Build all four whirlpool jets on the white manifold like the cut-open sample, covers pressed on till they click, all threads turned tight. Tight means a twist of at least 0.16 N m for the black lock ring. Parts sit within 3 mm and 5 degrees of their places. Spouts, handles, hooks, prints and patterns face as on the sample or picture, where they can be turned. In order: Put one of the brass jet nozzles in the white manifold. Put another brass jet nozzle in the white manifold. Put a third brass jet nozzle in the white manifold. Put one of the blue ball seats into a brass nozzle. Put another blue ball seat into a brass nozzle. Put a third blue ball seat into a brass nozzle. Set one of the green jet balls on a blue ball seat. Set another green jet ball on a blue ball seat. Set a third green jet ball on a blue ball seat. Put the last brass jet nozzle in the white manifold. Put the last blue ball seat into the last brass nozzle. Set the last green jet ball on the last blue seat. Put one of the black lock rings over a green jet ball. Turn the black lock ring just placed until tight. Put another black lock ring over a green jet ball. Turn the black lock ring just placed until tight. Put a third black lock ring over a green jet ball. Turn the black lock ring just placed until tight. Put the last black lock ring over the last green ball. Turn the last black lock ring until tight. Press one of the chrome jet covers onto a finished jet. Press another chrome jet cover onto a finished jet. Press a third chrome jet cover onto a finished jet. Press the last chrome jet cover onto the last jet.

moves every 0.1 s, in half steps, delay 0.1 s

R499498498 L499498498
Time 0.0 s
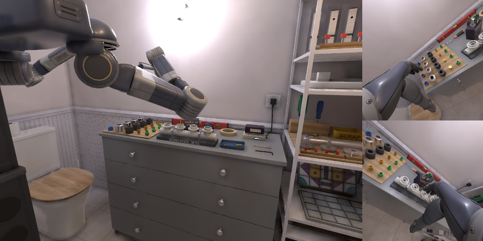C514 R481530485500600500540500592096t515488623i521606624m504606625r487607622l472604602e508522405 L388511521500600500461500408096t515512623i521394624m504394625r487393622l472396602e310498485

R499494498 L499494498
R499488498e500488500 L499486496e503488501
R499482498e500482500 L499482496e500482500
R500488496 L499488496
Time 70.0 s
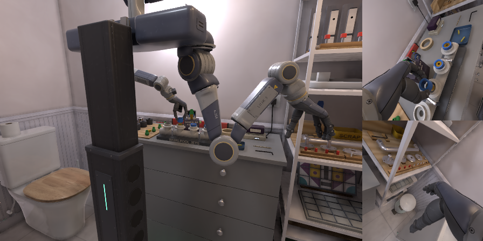C514 R606549402499600500600500503096t515488623i521606624m504606625r487607622l472604602e535558393 L498562523500600500414500449029t515476624i524433625m507432625r490457556l478458551e404489540

L497518499500516500500
L497518499500528500500
L497516499500536500500e496472497
L497514499502536499500t502488498m499506498e504462498
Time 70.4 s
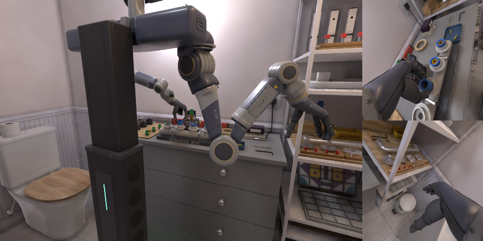C514 R606549402500600500600500503096t515488623i521606624m504606625r487607622l472604602e535558393 L497566523499600500406499466029t515476624i524433625m507432625r490457556l478458551e403487539

L499510498500536500500e506462499
L499508498500534500500e511458499
L497504499501520497500
L497500499
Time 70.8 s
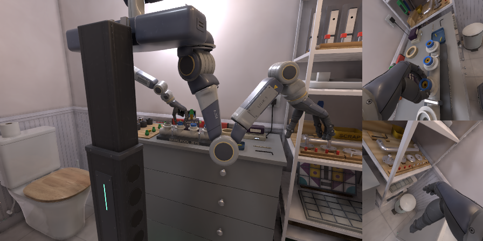C514 R606549402499600500600501503096t515488623i521606624m504606625r487607622l472604602e535559393 L498568523500600500401500488028t516476624i524433625m506433625r490457556l478458551e405480539

hold
hold
Lt500494499i500503499m500503499
L499502498t500501500i500501500m500501500
Lt500501500i500498500m500498500
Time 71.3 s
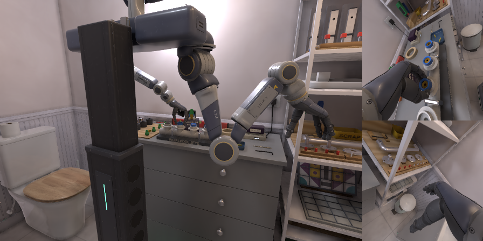C514 R606549402500600500600500503096t515488623i521606624m504606625r487607622l472604602e535559393 L497568523500600500401500488029t516477624i524433625m506433625r490457556l478458551e404480539

L497500499t500502500i500497500m500497500
Lt500503500i500496500m500495500
L497498499t500507500i500491500m500491500r500501502l500501501
L497486499500496500500t500505500r500504503l501502505
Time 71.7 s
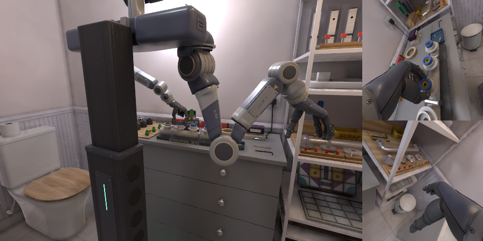C514 R606549402500600500600500503096t515488623i521606624m504606625r487607622l472604602e535559393 L497568523500600500401500488036t515480625i524429626m506429625r490457556l478458551e404480539

L496474500500492500500r500501505l500501503
L485462505500484500500r500501503l501501505
L469458514500478500500r500499505l501501504
L443470529500478500500
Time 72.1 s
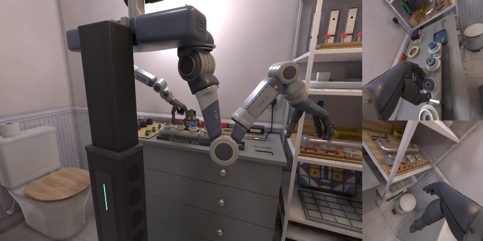C514 R606549402499600500600501503096t515488623i521606624m504606625r487607622l472604602e535559393 L495562525500600500402500479047t515484624i524422625m506422625r490459561l478460556e399477537

L422490542500478500500m501500500r500499503l500501502e418500467
L412506543500476500500r500500502e409514461
L405516537500476500500l500500501
L403524529500478500500r500501501
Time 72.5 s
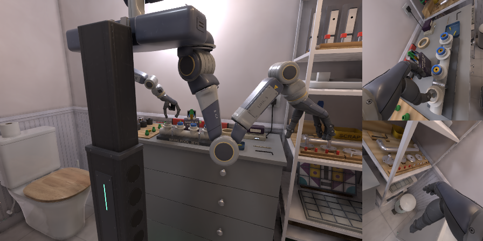C514 R606549402500600500600500503096t515488623i521606624m504606625r487607622l472604602e535558393 L478560533500600500408500461047t515485624i524422625m507422625r490459565l478461559e379478528

L404528522500478500500r500501501
L404532515501476502500
L406536510501476502500e435520434
L414540503498478501500
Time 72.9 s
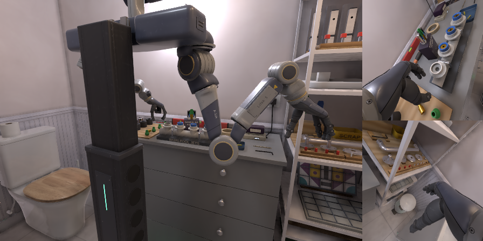C514 R606549402499600500600500503096t515488623i521606624m504606625r487607622l472604602e535559393 L457567538500600500416500445047t515485624i524422625m507422625r490460566l478461560e363482514

L427540501500478500500
L453532499500480500500
L477524498501484502500
L490512498501492502500
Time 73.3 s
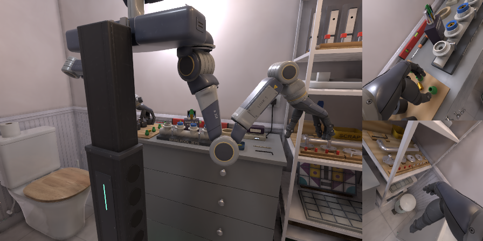C514 R606548402500600500600500503096t515488623i521606624m504606625r487607622l472604602e535559393 L443575538500600500426500433047t515485624i524422625m507422625r490460566l478461560e355492503

hold
hold
hold
L499500498
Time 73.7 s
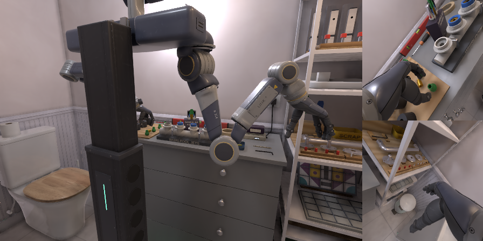C514 R606549402500600500600500503096t515488623i521606624m504606625r487607622l472604602e535559393 L443576538500600500427500431047t515485624i524422625m507422625r490460566l478461560e354492502

hold
L499512498t500495500i500505500m500505500
L500530500
L500544500t500495500i500505500m500505500
L499548498t499495500i500505500m500505500
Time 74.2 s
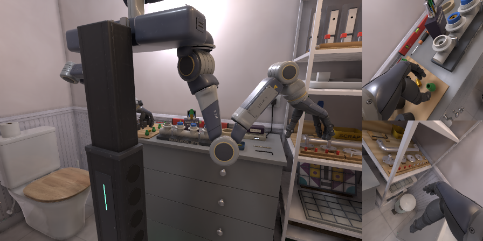C514 R606549402500600500600500503096t515488623i521606624m504606625r487607622l472604602e535559393 L443581539500600500427500431039t516481625i524427625m507427625r490460566l478461560e355499502

L499540498i500505500m500505500
L499528498t500496500i500506500m500505500
L499516498t500495500i500506500m500505500
L499506498t500495500i500506500m500505500
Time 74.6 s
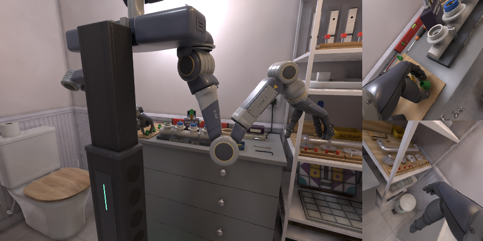C514 R606549402500600500600500503096t515488623i521606624m504606625r487607622l472604602e535559393 L443589538500600500427500432028t515476625i524433626m507433625r490460566l478461560e355505501

Lt500495500i500506500m500505500
Lt500499500i500502500m499500500
Lt501494498i499503499m500501499r500500499
Lt501489497i499504498m500503498r500500497l501500497
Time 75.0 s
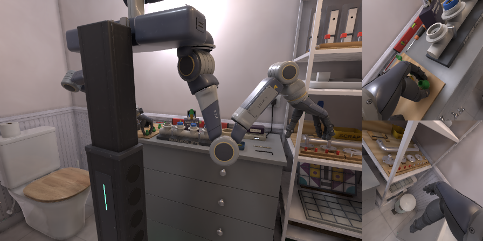C514 R606549402500600500600500503096t515488623i521606624m504606625r487607622l472604602e535559393 L443589538500600500427500432023t515475625i524437626m506436626r490460566l478461560e355505501

L499492498500502500500t501486497i499506498m500505498
L499478498500506500500t501488497r500500497
L506458499500510500500i499507498r500500497l501500498
L515436499500516500500r500500497l501500498
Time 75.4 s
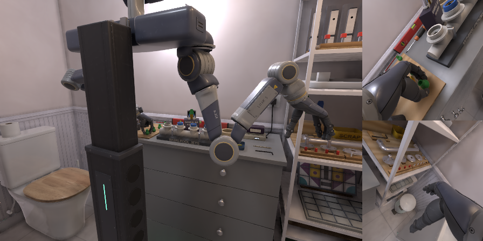C514 R606549402500600500600500503096t515488623i521606624m504606625r487607622l472604602e535559393 L443587539500600500426500433021t515473624i524436626m506436625r490460563l479461557e355502502

L534424501500518500500r500500497l500500498e532394553
L557422502499518498500r500500497l500500498
L577430501499520498500
L588444500500520500500r500499498l500499498
